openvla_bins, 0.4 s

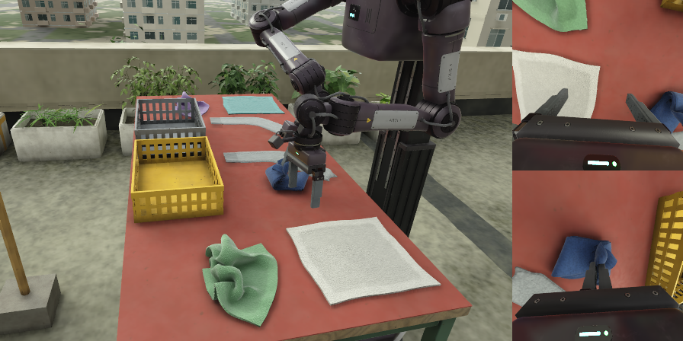R 94 -22 1163, -38 86 35, -89 -23 -40, 4. L 118 55 961, -2 92 38, -36 -36 86, 110. Base. Camera 1391, 5 -88 -47

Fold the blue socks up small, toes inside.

149 140 139 118 111 159 0 128 128 128 128 128 128 255 128 128 128
